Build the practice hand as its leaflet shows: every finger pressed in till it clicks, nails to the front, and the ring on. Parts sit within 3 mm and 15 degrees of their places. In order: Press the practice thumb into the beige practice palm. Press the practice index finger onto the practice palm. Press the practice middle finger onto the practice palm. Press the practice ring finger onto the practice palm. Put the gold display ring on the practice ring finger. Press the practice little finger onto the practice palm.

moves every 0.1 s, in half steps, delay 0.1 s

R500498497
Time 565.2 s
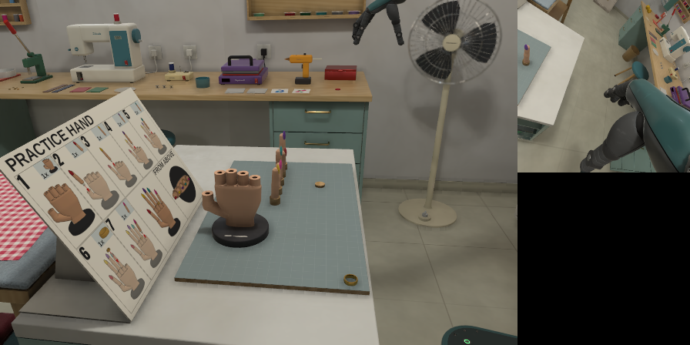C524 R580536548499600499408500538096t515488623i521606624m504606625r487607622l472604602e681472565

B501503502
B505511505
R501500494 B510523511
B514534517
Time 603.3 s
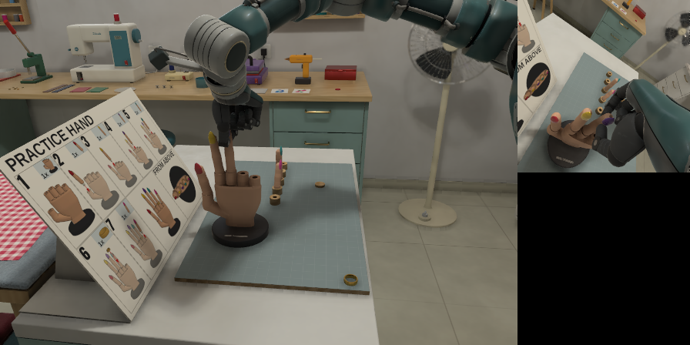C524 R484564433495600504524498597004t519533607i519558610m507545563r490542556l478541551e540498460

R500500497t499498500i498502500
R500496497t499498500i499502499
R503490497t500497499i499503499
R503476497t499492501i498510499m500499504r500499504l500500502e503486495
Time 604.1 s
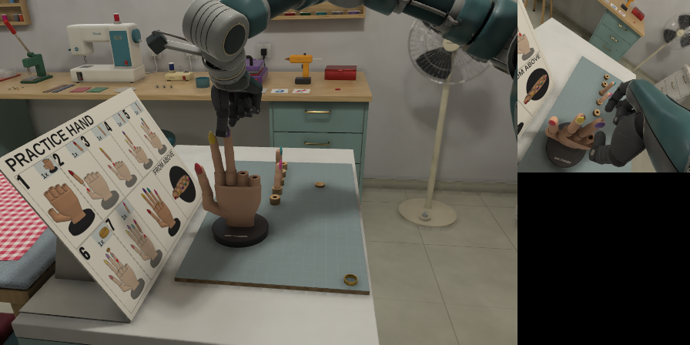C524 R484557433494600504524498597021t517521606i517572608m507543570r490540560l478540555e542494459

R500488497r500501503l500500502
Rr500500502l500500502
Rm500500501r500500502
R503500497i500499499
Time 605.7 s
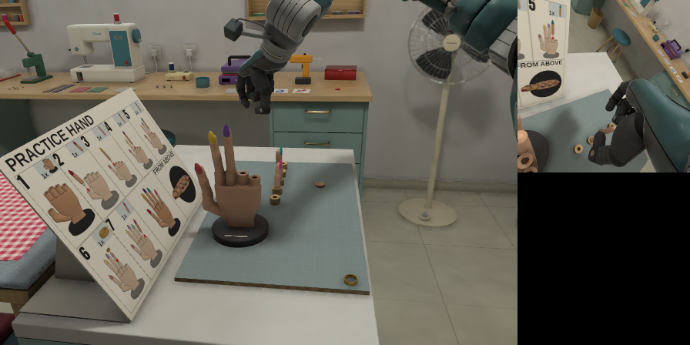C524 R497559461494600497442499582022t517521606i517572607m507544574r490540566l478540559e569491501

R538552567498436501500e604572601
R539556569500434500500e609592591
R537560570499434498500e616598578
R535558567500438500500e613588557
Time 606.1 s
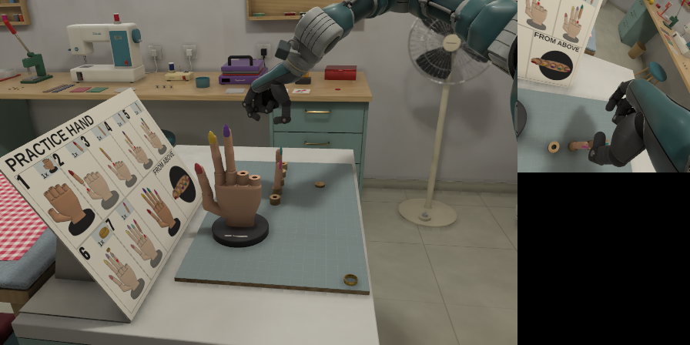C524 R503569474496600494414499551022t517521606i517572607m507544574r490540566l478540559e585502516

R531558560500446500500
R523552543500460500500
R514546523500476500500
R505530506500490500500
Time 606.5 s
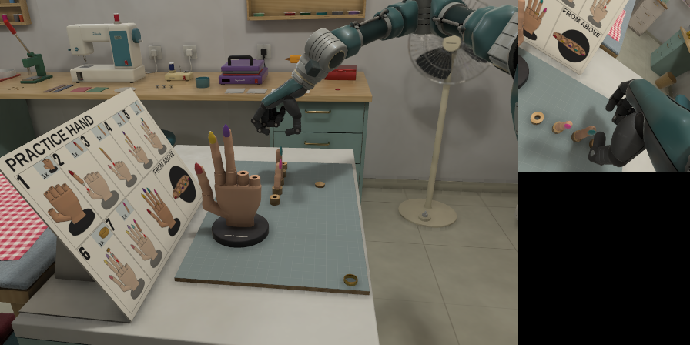C524 R508581485498600493402499519022t517521606i517572607m507544574r490540566l478540559e603517525

R503514500
hold
hold
hold
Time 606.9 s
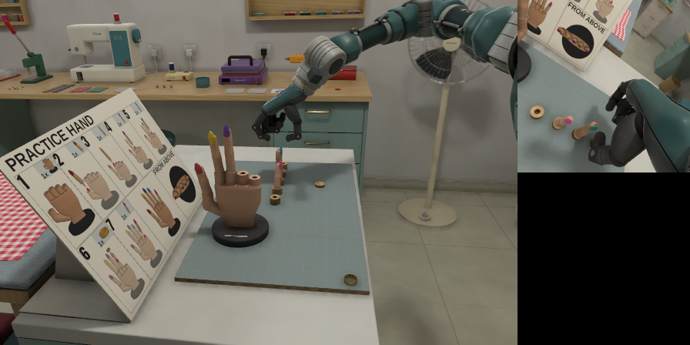C524 R508584486498600493401500516022t517521606i517572607m507544574r490540566l478540559e604518525

R502520496500502500500t500505500i500495500
R502542496
R503552497500504500500i500495500
R502548499t500502500i500495500
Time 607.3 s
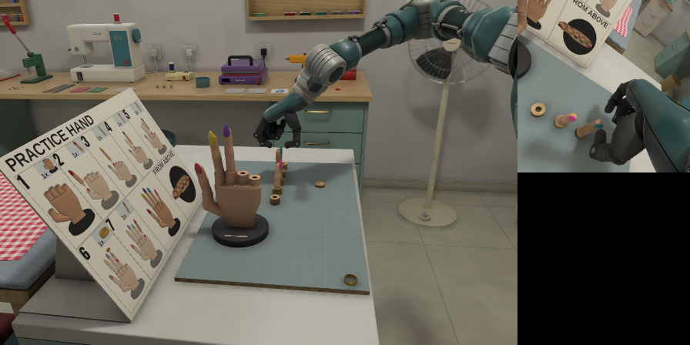C524 R508590486499600493402500517015t517525606i517568607m507544574r490540566l478540559e603519525

R503534497e496520501
R503520497t500502500i500495500e501520502
R502510499t500503500i500495500
Rt500503500
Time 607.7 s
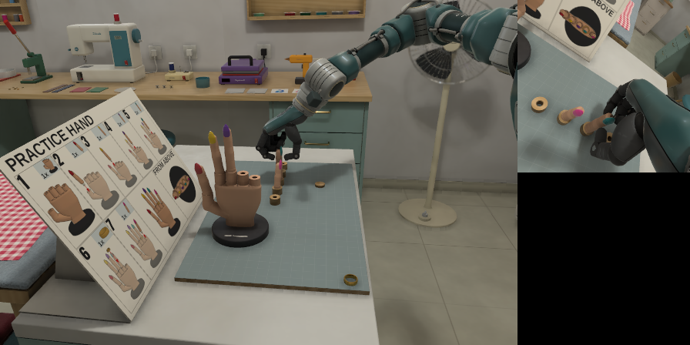C524 R508596486498600493402500519010t517528606i518562608m507544574r490540566l478540559e602523525

Rt501504500i501495500
R503498497t501504500i501495500
Rt500501500i500499500
Rt500506496i501494496m500500499r500501499l501500499
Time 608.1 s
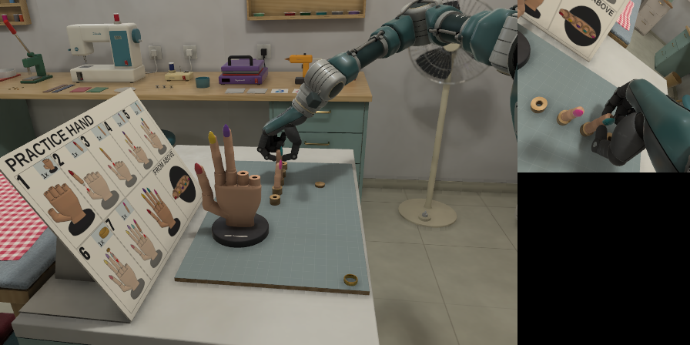C524 R508596486498600493402500519005t518531607i519558608m507544574r490540566l478540559e602523525

Rt502515492i503487491m500500497r500500497l500500497
Rt502520488i504482487l501500497
R502496496t502519489m500500497r500500497
R502486496t502520488i504479486m500500497r500500497l501501498
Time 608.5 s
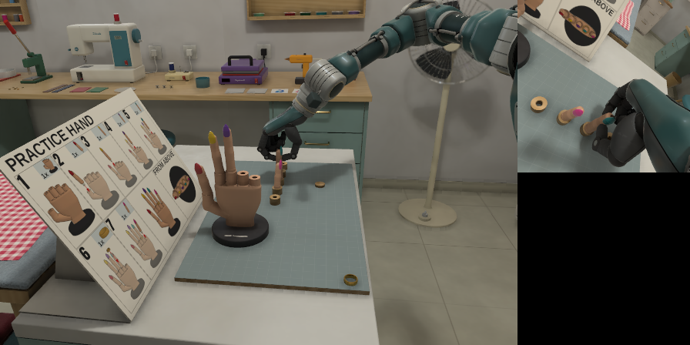C524 R508596486498600493402500519003t518533606i518559608m507544571r490540563l479540557e602523525

R500472497m500500497l500500498
R500452497500502500500i504479486m500500497r500500497l500500498
R498430491499508498500
R491410476499518493500i504479485m500500497r500501497l500501498
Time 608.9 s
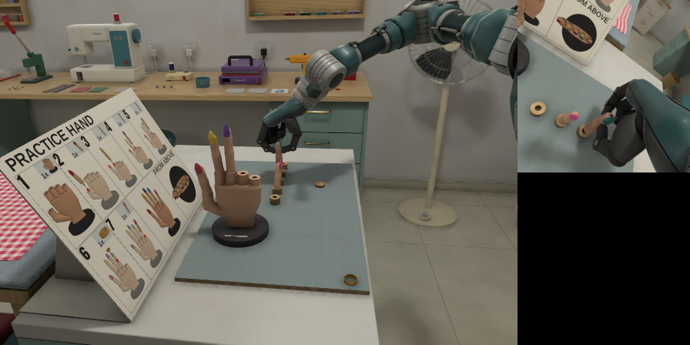C524 R508589486498600492402500520003t517533607i519559609m507544568r490540560l479540554e603522525

R484400459498530488500e453454487
R477404441496546485500m500500497l500501498e426440476
R474416431493556485500m500501498r500501498e406438461
R470432423493562485500e397444451
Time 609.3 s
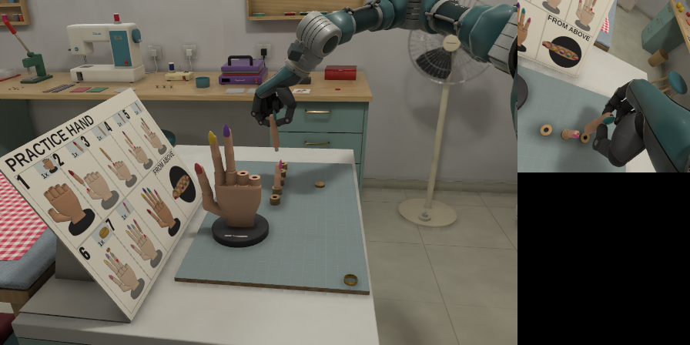C524 R505570477504599489411508544003t518533607i518559609m507544564r490541557l478541552e594514522

R472446422493566488500e398446439
R473458421495566494500i505479484m500501499r499502499l500501499e404450431
R475464420499566498500e408456423
R475472417503566500500e409464415
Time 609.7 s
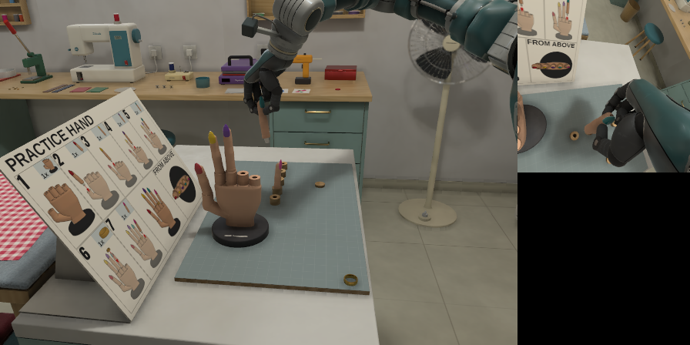C524 R500559460504598482441517579004t518533607i518559609m507545563r490542556l478542551e574502510

R475480417507564502500e411470405
R475486417513564503500e415476394
R475490420515562503500e422474380
R477498425517556502500e438468375
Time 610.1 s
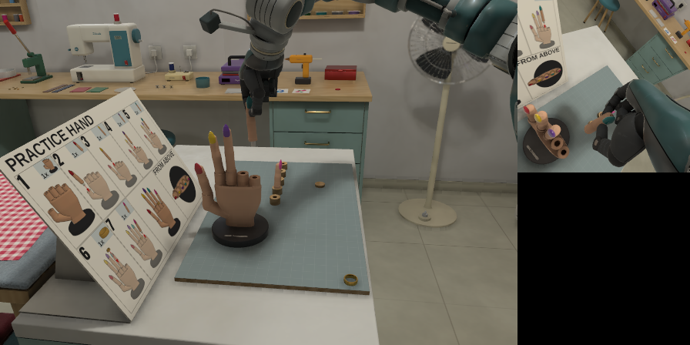C524 R494555444496599488483511598004t518533607i518559609m507546563r490543556l478542551e556495490

R482504437517548502500e453472381
R490514459513532500500e469490416
R495522478506518501500
R499518493
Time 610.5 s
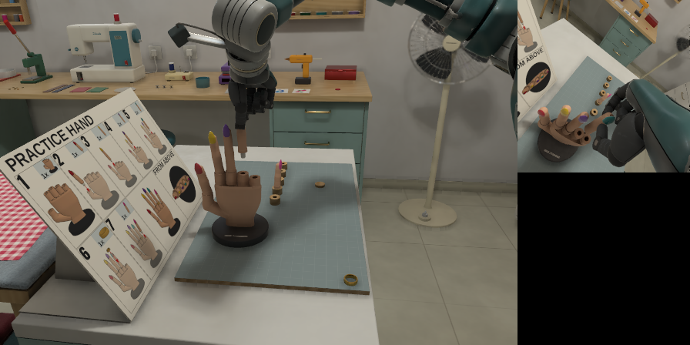C524 R490557433493600501513500599004t518533607i518559609m507546563r490543556l478542551e546490466

hold
hold
hold
R502514496505502503500
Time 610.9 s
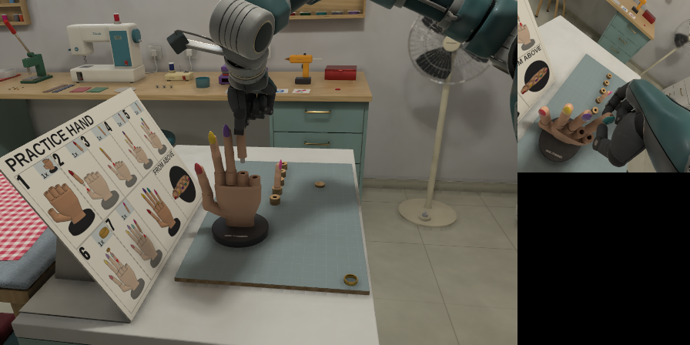C524 R490559433493600500515501599004t518533607i518559609m507546563r490543556l478542551e544491465

R503528495508504504500
R503530495507502502500
R503518497
R502514499
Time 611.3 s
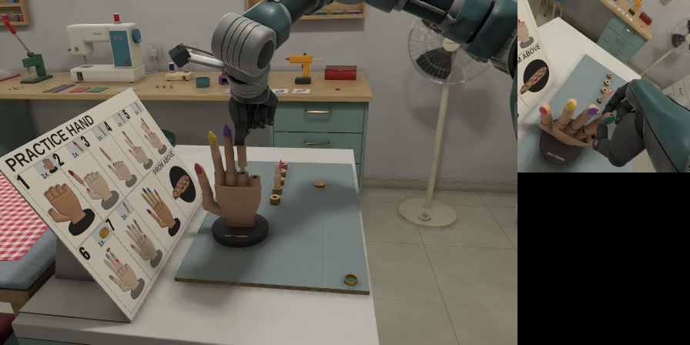C524 R490564432491600505516497599004t518533607i518559609m507546563r490543556l478542551e543493463

R502512499
hold
hold
hold
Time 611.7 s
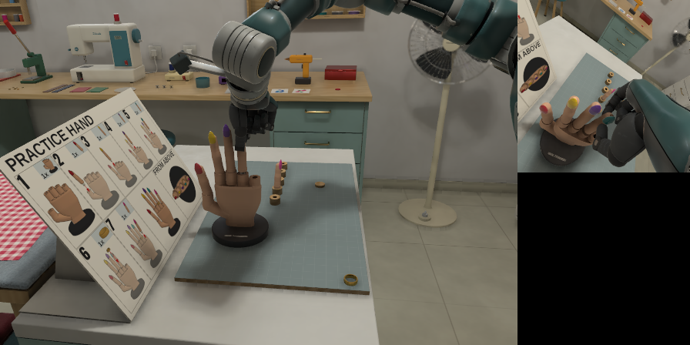C524 R490566432491600505516497599004t518533607i518559609m507546563r490543556l478542551e542495463

R503508497
R503516497
R503522497
R503526497
Rt502519489
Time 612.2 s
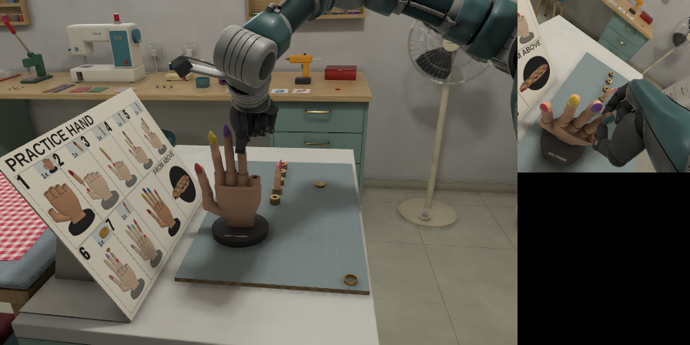C524 R490567432491599505516497599004t518533606i518559608m507546563r490543556l478542551e542495463

Rt503520488i505479486
R502514499
R502506499
R502498499
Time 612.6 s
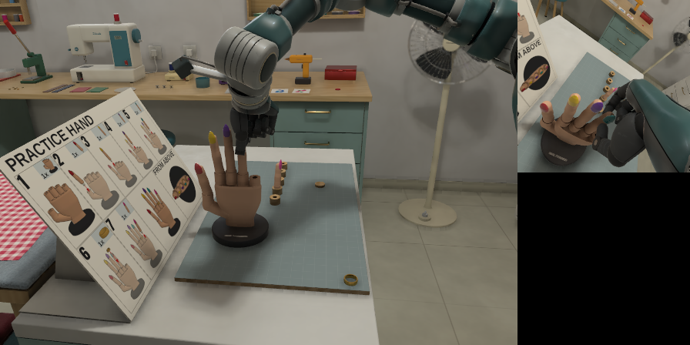C524 R490568432490599505516497599004t518533606i518559608m507546563r490543556l478542551e542496463

R503492497
hold
hold
hold
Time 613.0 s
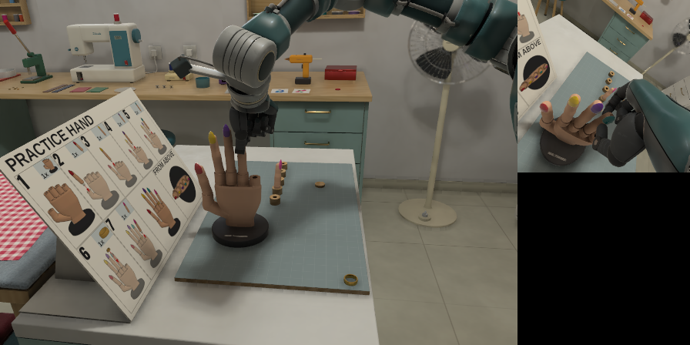C524 R490568432491600505516497599004t518533606i518559609m507546563r490543556l478542551e542496463

R503496497t501511494i502488493
R503500497t500500499i500499500
Rt500499500i500501500
R503498497t500498500i500502500
R500496497t500497500i500502499e501494494
R500490497t500497500i500503500
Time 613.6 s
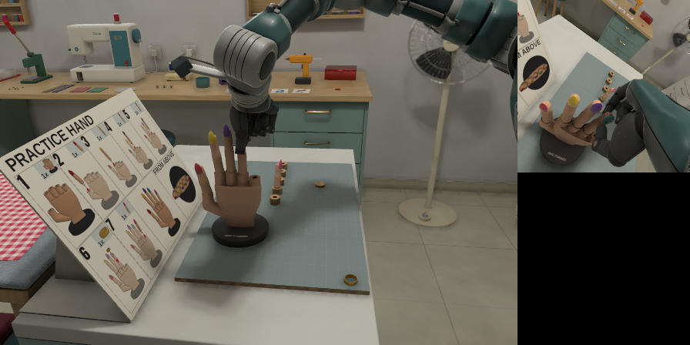C524 R491567432491600505516497599007t518531607i518561609m507546563r490543556l478542551e542495463

R500476497t499492501i499509499m500499504r500498504l500498503
R503462497t499490501i499511499m500498507l500499503
R502450499t499493500m500498507r500498507l501497504
R502450499t499498499m500500506l501499505
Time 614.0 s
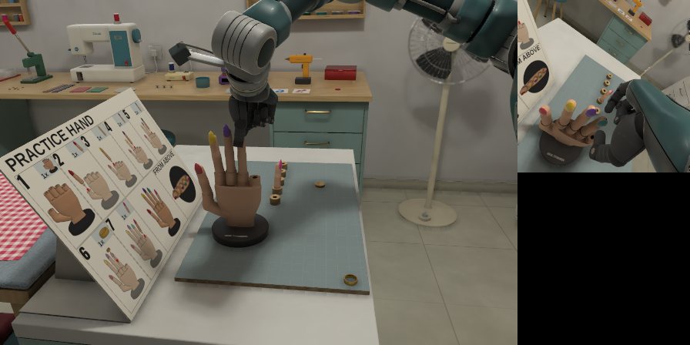C524 R490562432491600505516497599020t517522608i517570608m507544568r490541559l478541553e543493463

R500468497m500500505r500500504l500500503
R503488497r500500502l500500503
Rr500500502
Rr500500502
Rl501500501
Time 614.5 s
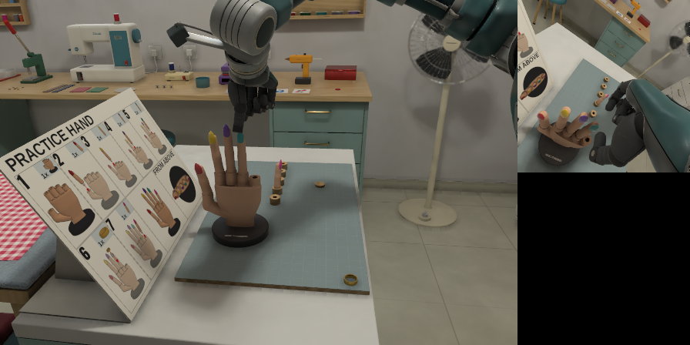C524 R490556432491600505516497599022t516521607i517573608m507543574r490540565l478539558e545490463

hold
R506496492501496502500t500499500i499501500
R517490483501486504500
R533494468501474507500i500501500
R549510452498460510500e515480511
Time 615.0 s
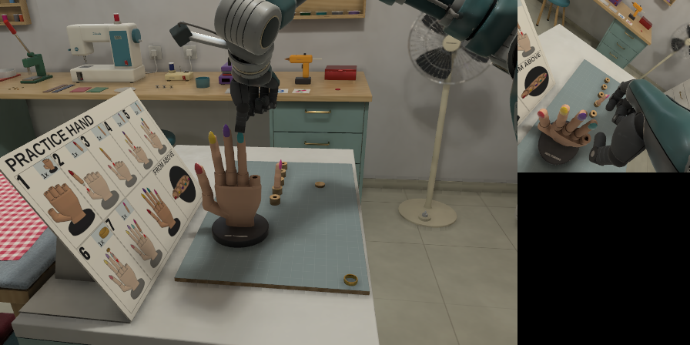C524 R492555431490599505512497599023t516521607i516573608m507543574r490541566l479539559e545488463

R561534439497446513500e512486511
R570550431496438514500e508494509
R576560429495434512500
R576566429495434512500e488528507
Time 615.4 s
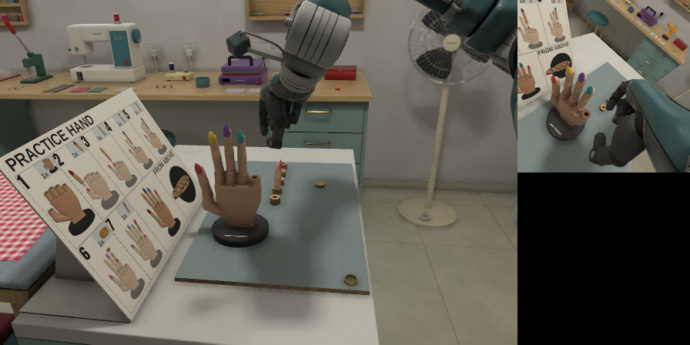C524 R505563418480598496471498596023t516521607i517574608m507543574r490541566l479539559e548485466

R572570430492436512500e475552510
R570574431489438509500e467580514
R569576435489440509500e464602517
R567580437488442507500e467620517
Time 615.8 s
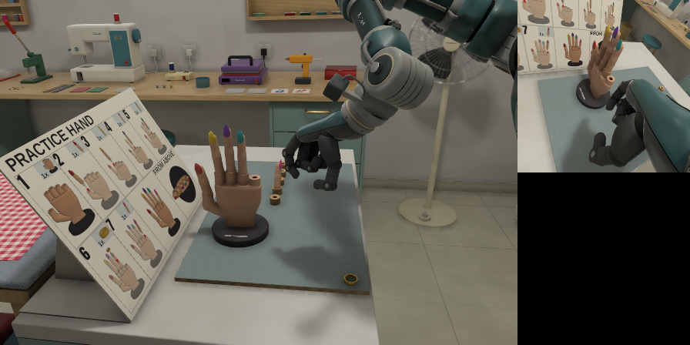C524 R518576406477596483435498576023t516521607i517574608m507543574r490541566l479539559e543495467

R559578443488448507500e477632519
R549578452489458506500e487626516
R533568468493470504500e498608517
R517554483497484503500e507590518
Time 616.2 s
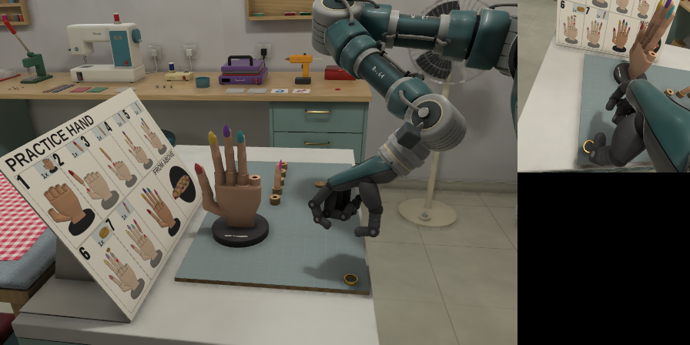C524 R531593394482593468412499547023t516521607i517574608m507543574r490541566l479539559e538521469

R506536495e507560515
R502518499e505528509
Re502508506
hold
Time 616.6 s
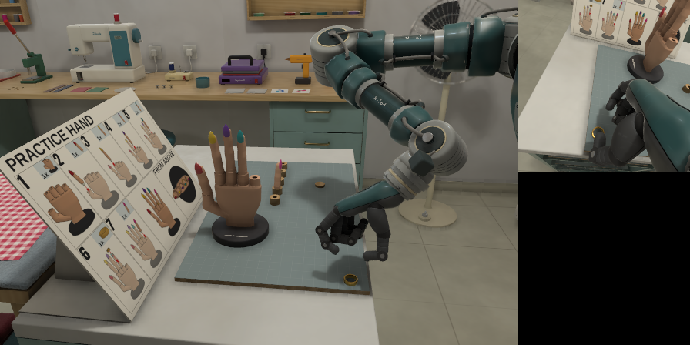C524 R533601392484592465409499541023t516521607i517574608m507543574r490541566l479539559e539534472

hold
hold
R503522497t500503500i500497500
R505546496499500498500t501505500i500495500e508546504
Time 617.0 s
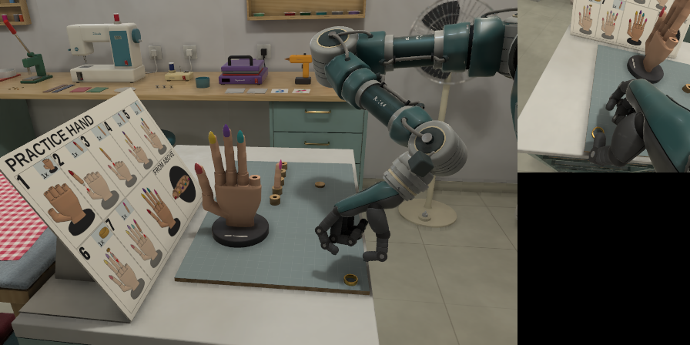C524 R533601392483592465409499541023t516521607i517574608m507543574r490541566l479539559e539534472

R505554496e515564508
R504546499i501495500e520566512
R502532499t500502500i500495500e517550512
R502518499i501495500e514532507
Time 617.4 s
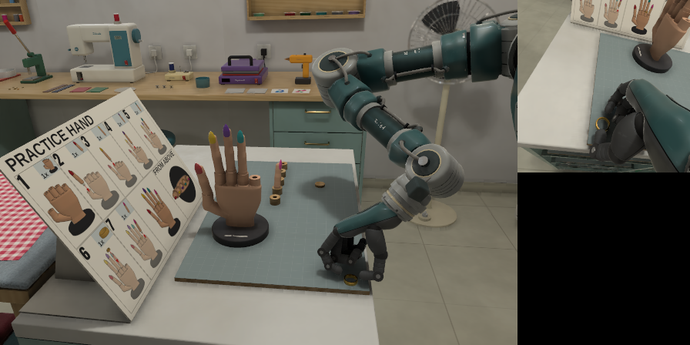C524 R533612392484592465409500541015t517526607i517567608m507543574r490541566l479539559e541545473

R500508497t500502500i500495500e507514505
Rt501503500i501495500
Rt501504500i501495500
Rt500500499i500499499
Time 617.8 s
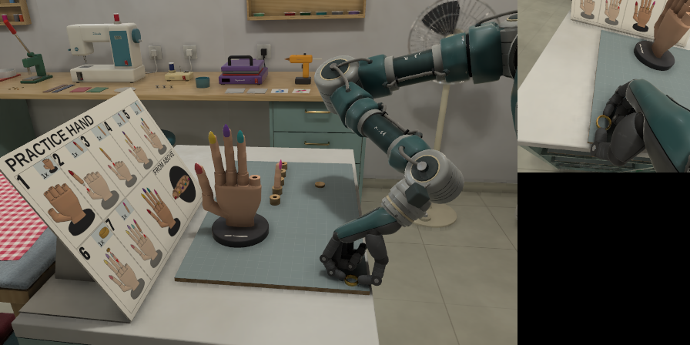C524 R533613392484592465409500541010t518528607i518562608m507543574r490541566l479539559e543549474

Rt500502498i500498498m500500499r500500499l500500499
Rt500505498i501495497m500500497r500500497l500500497
Rt500504499i501496499
Rt500501499i501497499m500500497r500500497l501500497
Rm500500497r500500497
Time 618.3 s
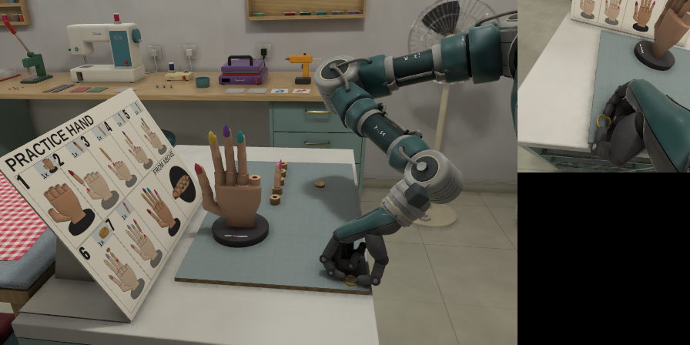C524 R533613391484592465409500541009t518529607i518562608m507544571r490540563l479539557e543549474

R502500499m500500497l500501498
R502494499m500500497r500501498
R502488499i500497499
R502478499
